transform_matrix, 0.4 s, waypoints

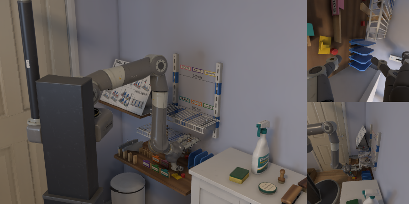R 505 -373 115, 70 -38 -61, 54 -28 80, 88, tips 0 -61 177, 30 122 159, 0 50 179, -30 119 162. Base. Camera -1366 -697 1131, 91 25 -34, 26 -97 0
matrix: 0.472 0.536 0.700 0.505 0.882 -0.282 -0.378 -0.373 -0.006 0.796 -0.606 0.115; gripper: 0.088; thumb: 0.000 -0.061 0.177; index: 0.030 0.122 0.159; middle: 0.000 0.050 0.179; ring: -0.030 0.119 0.162
base: 0.000 0.000 0.000

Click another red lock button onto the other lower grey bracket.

matrix: 0.507 0.504 0.699 0.513 0.862 -0.292 -0.414 -0.374 -0.005 0.813 -0.583 0.110; gripper: 0.099; thumb: 0.000 -0.063 0.176; index: 0.030 0.125 0.156; middle: 0.000 0.061 0.178; ring: -0.030 0.125 0.157
